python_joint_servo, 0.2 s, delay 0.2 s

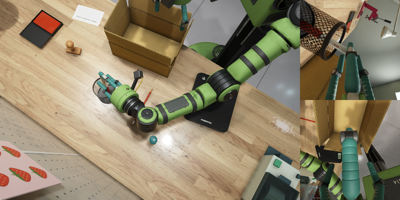R joints 116 6 -88 85 -64 96 -99, 410 52 280, 0 0 -100, 0 -100 0, 102. L joints 53 17 -10 47 89 -73 69, 692 130 135, 42 -87 -26, 79 21 58, 33. Torso joints 782. Camera 633 440 897, -9 -23 -97, -95 32 1
right.servo_j([2.030, 0.103, -1.538, 1.482, -1.120, 1.683, -1.728])
right.gripper.move(0.102)
left.servo_j([0.924, 0.296, -0.168, 0.824, 1.548, -1.268, 1.196])
left.gripper.move(0.033)
torso.move(0.782)

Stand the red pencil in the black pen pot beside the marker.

right.servo_j([2.031, 0.101, -1.537, 1.483, -1.120, 1.683, -1.726])
left.servo_j([0.913, 0.360, -0.171, 0.904, 1.542, -1.328, 1.246])
